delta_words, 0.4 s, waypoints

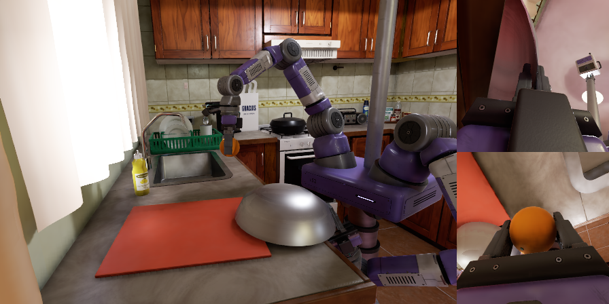R -4 189 854, -5 100 -4, 7 5 100, 68. L 259 317 609, -44 -90 1, 90 -44 -4, 10. Camera 343, -1 23 97, 100 3 0

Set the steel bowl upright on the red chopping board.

R right 0 tipaway 0 close 2 L left 1 up 1 tipaway 0 close 10
